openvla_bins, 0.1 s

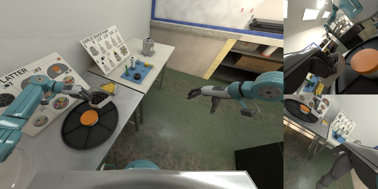R 289 46 466, 0 62 78, -68 -57 46, 96, tips 15 -12 123, 24 106 124, 7 107 125. L -317 27 571, 44 51 74, -90 29 33, 0, tips 17 -40 124, 24 -54 125, 8 -51 124. Base. Head 0 52. Camera 566, 0 -62 -78

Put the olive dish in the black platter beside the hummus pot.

128 128 128 128 128 128 255 128 128 128 128 128 128 128 128 128 128 128 128 128 128 128 0 128 128 128 128 128 128 128 128 128 128 128 128 128 128
